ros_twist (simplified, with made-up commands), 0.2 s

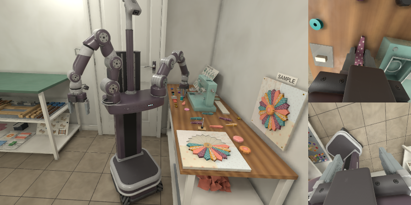R 91 -392 128, 1 0 -100, -56 -83 0, 94. L -143 601 20, 0 0 -100, 50 86 0, 24. Base. Camera 1099 -420 576, -81 44 -38, 47 88 3

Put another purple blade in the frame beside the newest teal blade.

right_twist: {linear: {x: 0.000, y: 0.000, z: 0.000}, angular: {x: 0.00, y: 0.00, z: 0.00}}
right_gripper: {position: 0.094}
left_twist: {linear: {x: 0.002, y: 0.000, z: 0.000}, angular: {x: 0.00, y: 0.00, z: 0.00}}
left_gripper: {position: 0.018}
cmd_vel: {linear: {x: 0.000, y: 0.000}, angular: {z: 0.00}}
